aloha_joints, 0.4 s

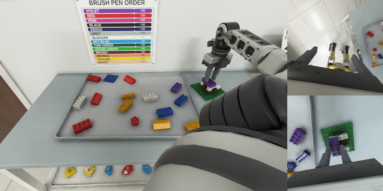R joints 120 114 -108 73 -104 97 -6, 172 -700 78, 0 0 -100, -55 -83 0, 30. L joints 152 31 -121 93 -40 97 -130, 374 153 388, 0 0 -100, 0 -100 0, 110. Torso joints 344. Base. Head -53 41. Camera 91 -68 445, 46 -61 -65, -80 -60 0
[2.661, 0.543, -2.109, 1.615, -0.690, 1.692, -2.272, 1.00, 2.098, 1.987, -1.878, 1.277, -1.823, 1.685, -0.105, 0.27, 0.344, 0.000, 0.000, 0.000, -0.928, 0.709]

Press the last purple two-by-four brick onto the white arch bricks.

[2.661, 0.543, -2.109, 1.614, -0.690, 1.693, -2.273, 1.00, 2.132, 1.911, -1.908, 1.388, -1.785, 1.729, -0.150, 0.58, 0.343, 0.000, 0.000, 0.000, -0.927, 0.708]
